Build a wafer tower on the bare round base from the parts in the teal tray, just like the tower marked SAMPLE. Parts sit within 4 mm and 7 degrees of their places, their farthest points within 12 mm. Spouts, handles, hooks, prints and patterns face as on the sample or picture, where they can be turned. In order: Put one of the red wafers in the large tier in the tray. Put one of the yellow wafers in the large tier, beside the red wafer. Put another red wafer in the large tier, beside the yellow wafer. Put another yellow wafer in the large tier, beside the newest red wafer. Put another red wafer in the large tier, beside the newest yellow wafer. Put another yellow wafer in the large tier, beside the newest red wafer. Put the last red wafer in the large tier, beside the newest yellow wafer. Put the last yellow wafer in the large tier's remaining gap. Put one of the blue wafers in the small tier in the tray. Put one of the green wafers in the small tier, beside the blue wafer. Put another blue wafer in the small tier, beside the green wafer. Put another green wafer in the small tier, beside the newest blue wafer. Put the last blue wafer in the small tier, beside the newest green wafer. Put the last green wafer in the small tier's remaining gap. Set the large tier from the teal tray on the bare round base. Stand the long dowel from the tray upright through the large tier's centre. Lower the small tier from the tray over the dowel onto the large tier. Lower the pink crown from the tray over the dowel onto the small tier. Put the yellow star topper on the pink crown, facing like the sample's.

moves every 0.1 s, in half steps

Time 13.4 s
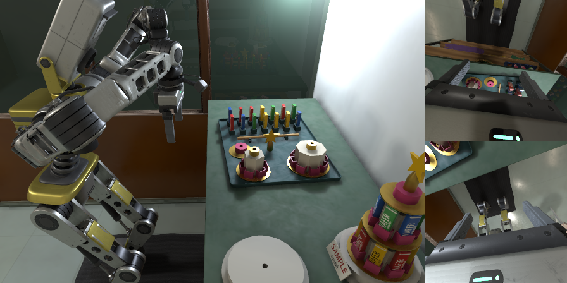C533 R470607431500600500493500400110e435565369 L454600498500600500506500600110e428557564

hold
R500496500 L500496500
R500484500e500484500 L500484500e500484500
R500470500e500468500 L500470500e500468500
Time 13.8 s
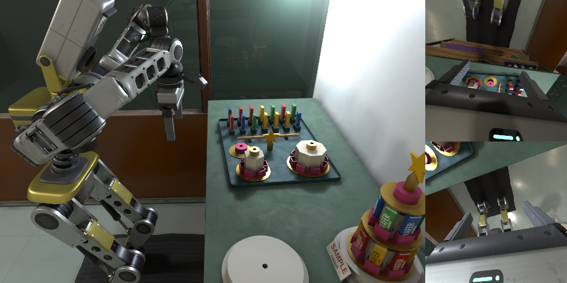C533 R471604431500600500493500400110e435564369 L454597498500600500506500600110e428556564

R500458500e500460500 L500458500e500460500
R500450500e499458503 L500450500e499458498
R500452500e499458503 L500454500e499458498
R500460500e500460500 L500460500e500460500
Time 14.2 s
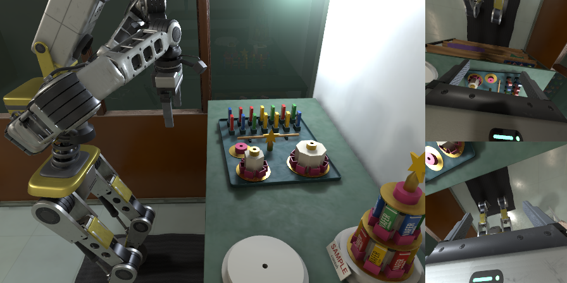C533 R470594431500600500493500400110e435554369 L454587498500600500506500600110e428547564

R500462500e500460500 L500460500e500460500
R500462500e500460500 L500460500e500462500
R500464500e500462500 L500464500e500462500
R500462500e500462500 L500464500e500462500
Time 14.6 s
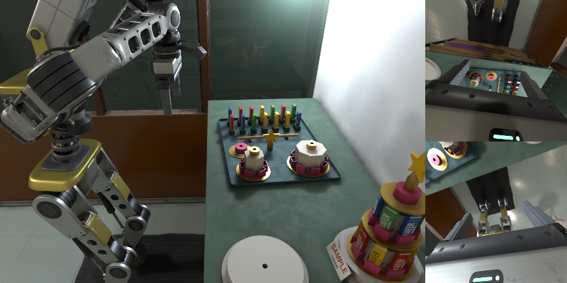C533 R470585431500600500493500400110e435546369 L454578498500600500506500600110e428538564

R500464500e502462499 L500462500e500462500
R500466500e502462499 L500464500e501462502
R500474500e502464496 L500474500e502464503
R500486500 L500488500
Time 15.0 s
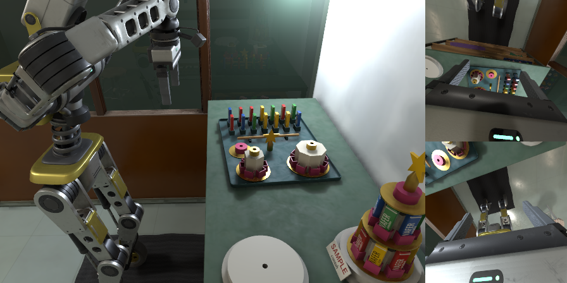C533 R470579431500600500493500400110e435537369 L453571498500600500506500600110e428530564

hold
hold
R500498500
hold
hold
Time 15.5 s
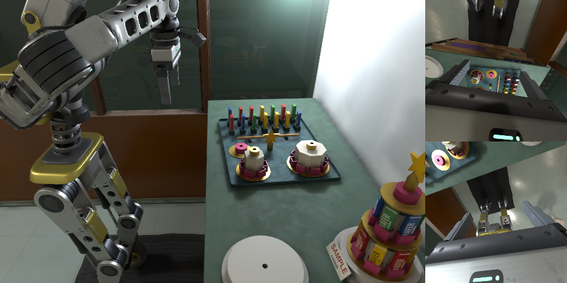C533 R470579431500600500493500400110e435537369 L453571498500600500506500600110e428529564

B503500493
B511500480
B519499464
R505502497 L505502497 B527499450
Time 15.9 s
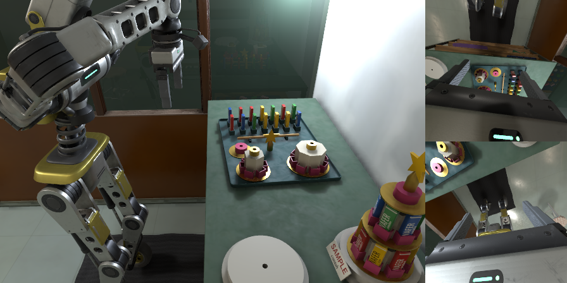C533 R473579423500600500485500401110e434537365 L462571491500600500514500599110e439529561

B532498440
R501500497 L501500497 B535498434
R499500498 B535498433
B533498436
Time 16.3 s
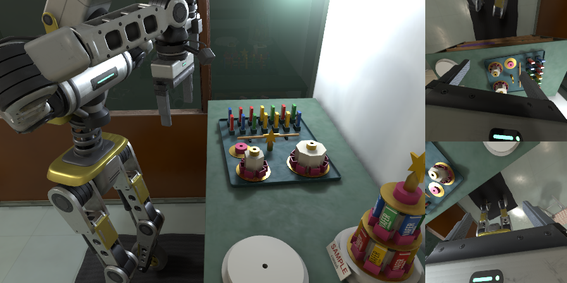C533 R478579401500600500466500406110e428537353 L481572470500600500534500594110e471529544

B529498444
B523499456
B515500470
B506500486
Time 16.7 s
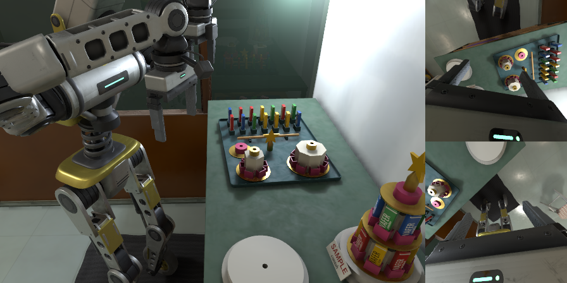C533 R479579387500600500455500411110e422537345 L490572456499600500545500589110e492529528

R501498504 L499498506 B501500492
L498498504 B499500483
R500500500 B500500467
B501500453
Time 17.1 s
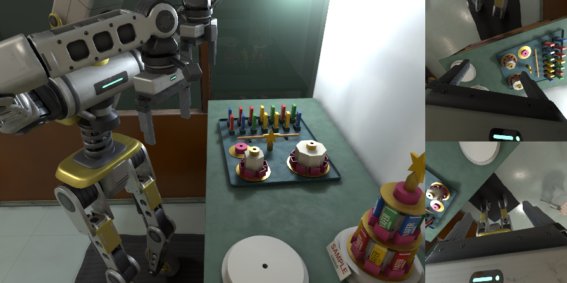C533 R474579383500600500448500414110e416537344 L489571451500600500551500586110e496529523

R498500497 L499500496 B501500443
B501500435
B501500431
R499500498 B501500430
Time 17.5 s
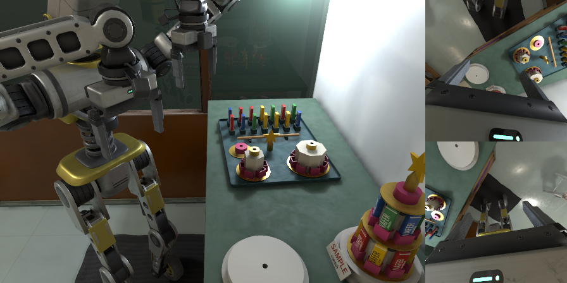C533 R458579370500600500432500426110e395537344 L487571433500600500568500574110e508529503

B501500433
B501500439
B500500448
R501500502 B500500460
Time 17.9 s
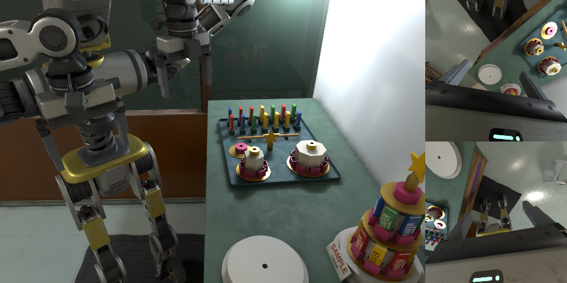C533 R441579362500600500420500440110e374537347 L481571418500600500580500561110e515529483

B500500474
L501500502 B500500489
R504500502
hold
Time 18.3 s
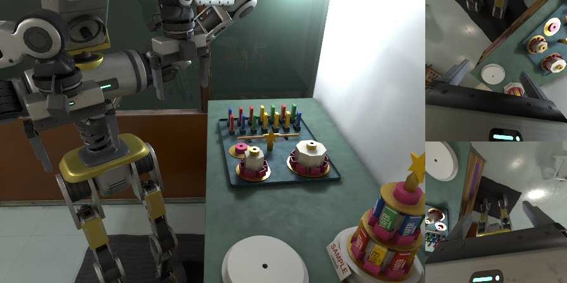C533 R439579361500600500418500442110e369537349 L480571416500600500581500558110e516529477

L501500502
R499500498
hold
hold
hold
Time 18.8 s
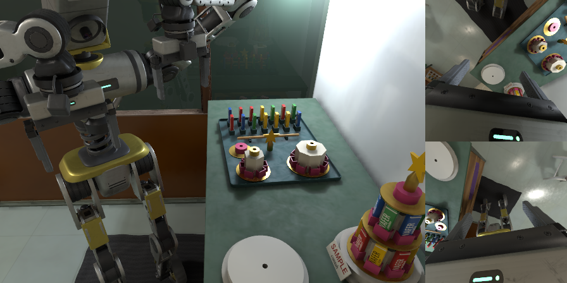C533 R439579361500600500418500442110e369537349 L480571416500600500581500558110e516529478

Le511514491
Le520528479
Le522534476
Le521536474
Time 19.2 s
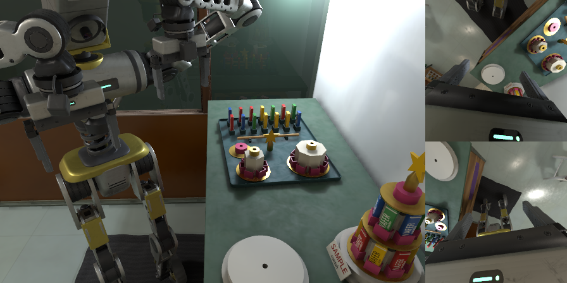C533 R439579361500600500418500442110e369537349 L480571416500600500582500558110e520534474

Le520536472
Le517536472
Le516538470
L503504505500498500460e512532482
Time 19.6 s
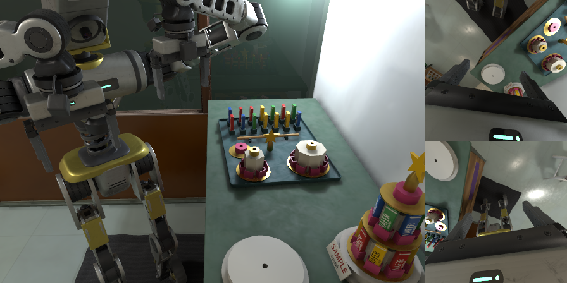C533 R439579361500600500418500442110e369537349 L480571416500600500581500558108e524542468

L511510517500494500460e509516513
L519514528501486502460
L526518538501474502466
L529522543503466501500
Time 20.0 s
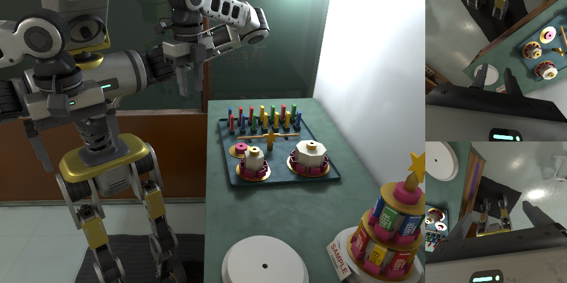C533 R439579361500600500418500442110e369537349 L485575423499600500572500570036e526547474

L529522543503462501500
L529522543501462502500
L529524543502462503500
L529524543502462503500
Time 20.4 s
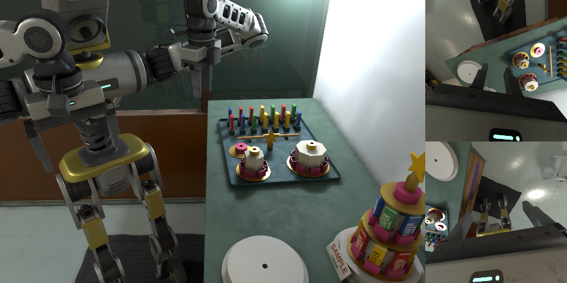C533 R439579361500600500418500442110e369537349 L492580433497600501548500588036e528553487

L529522543501462502500
L529522543501462502500
L529522543501462502500
L529522543501462502500
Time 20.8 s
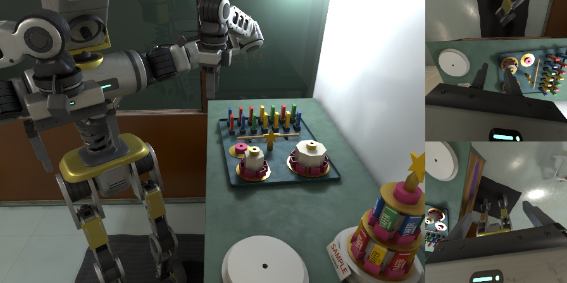C533 R439579361500600500418500442110e369537349 L498585443495600501521500598036e527561500

L528522542502462503500
L528522542502462503500
L531524542501462502500
L526520535499468503500
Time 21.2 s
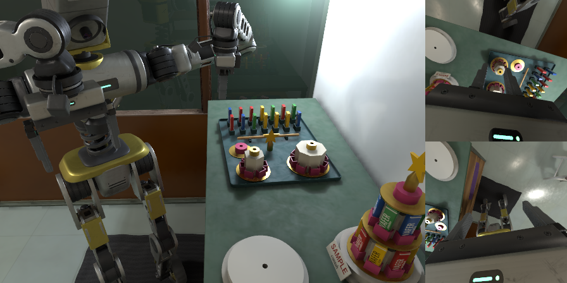C533 R439579361500600500418500442110e369537349 L504590452493600499492500600036e523569513

L516514523498480501500
L508508512500490500500
L506504508500492500500
L507502510500492500500
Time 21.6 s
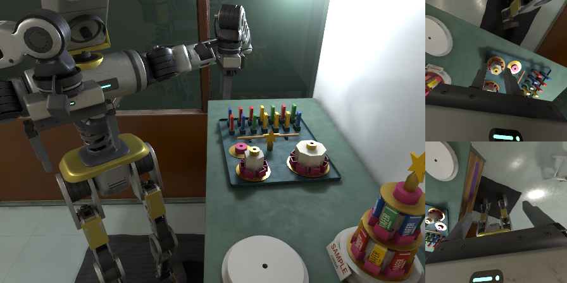C533 R439579361500600500418500442110e369537349 L506592455492600498482500598036e520572518

L507504510500492500500e494504509
L506504508500492500500e494502509
Re501498502 L506504508500492500500e488494515
L506504508500492500500
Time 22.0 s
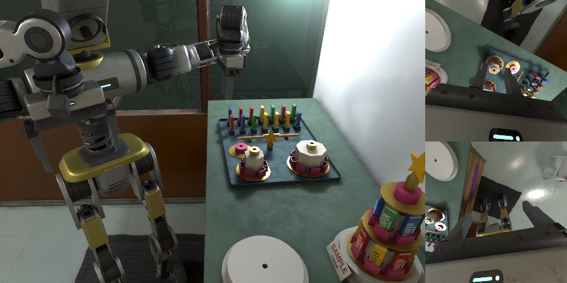C533 R439579361500600500418500442110e369536349 L507593457492600498477500597036e518573521

L508506512500492500500
L515510519500484500500
L523516530499472503500
L527522540499464503500
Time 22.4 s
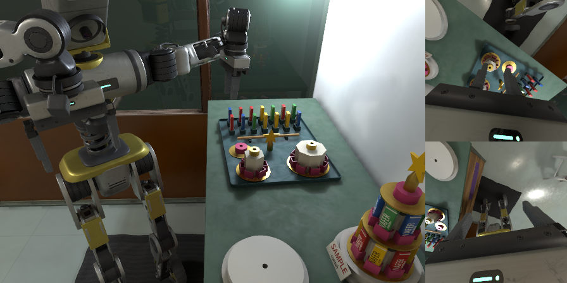C533 R439579361500600500418500442110e369536349 L511596462491600496461500592036e513573527

L529524543499462503500e443494555
L531522542499462503500e439478553
L531522542498462501500e436470548
L529522540498462501500e438470541
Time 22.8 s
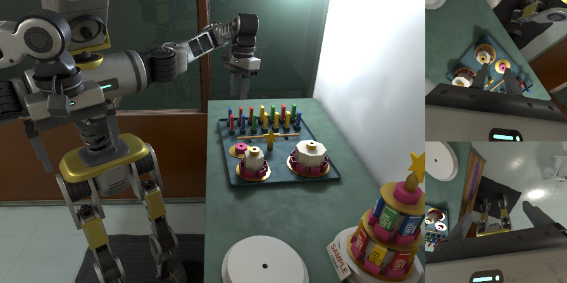C533 R439579361500600500418500442110e369537349 L518601472491599493436500577036e500569539

L531522542498462501500e446476531
L531522542498462501500e453486524
L531522542498462501500
L531522542498462501500
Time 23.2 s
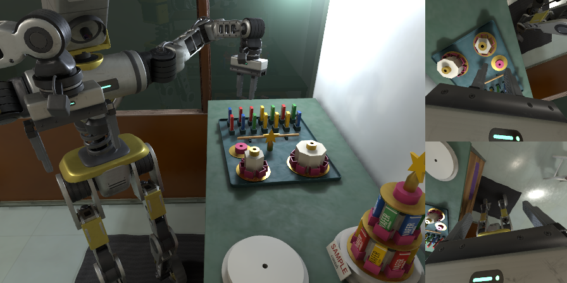C533 R439579361500600500418500442110e369537349 L525606481493599489416500555036e489565544

L531522542498462501500
L529522540498462501500
L531524542497462499500
L531524542497462499500
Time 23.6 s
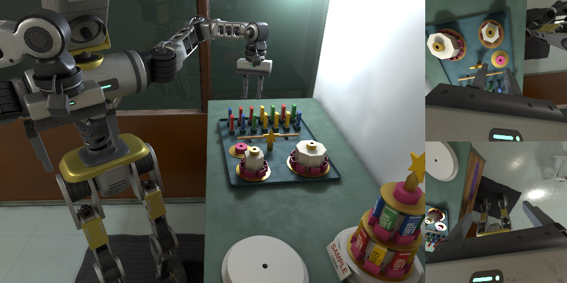C533 R439579361500600500418500442110e369537349 L532611490496599485404500527036e482564547

L531522542498462501500
L531522542498462501500e483502507
L531522542497462499500e484504506
L532522541499462498500e491506504
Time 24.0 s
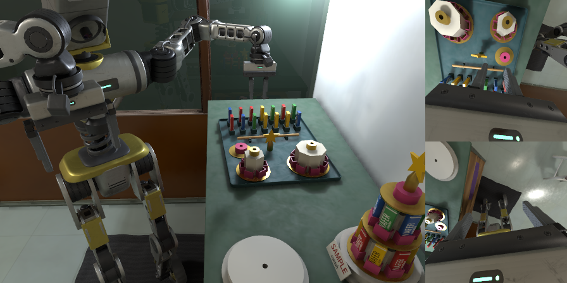C533 R439579361500600500418500442110e369537349 L539616500500599483400500498036e478564548

L532522544499462498500
L531522542497462499500
L531522542497462499500
L533522543499464498500
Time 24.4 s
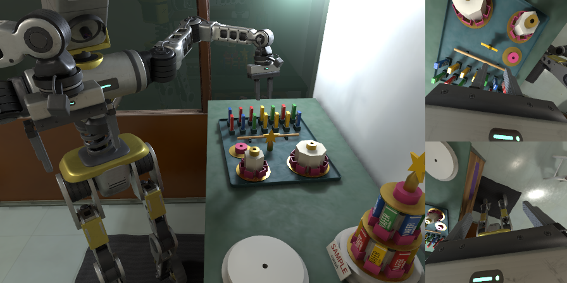C533 R439579361500600500418500442110e369536349 L546621509506598482405500469036e477565549

L532524544499464498500
L531524542497462499500
L532522544499462498500
L533522543499462498500e503512501
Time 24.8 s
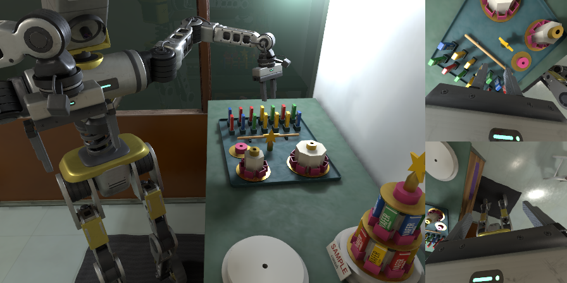C533 R439579361500600500418500442110e369536349 L553626519511598483418500443036e477565549

L533522543498462497500e509512499
L532522544498462497500e511506498
L530522545499462498500e512502497
L532522544499462498500e512506497
